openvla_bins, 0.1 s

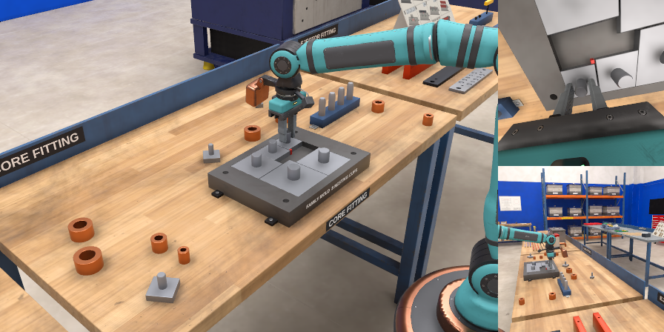R 108 -87 1487, 2 86 52, -66 40 -63, 28. Camera 1619, -2 -86 -51

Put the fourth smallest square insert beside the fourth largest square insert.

128 127 127 128 128 128 72
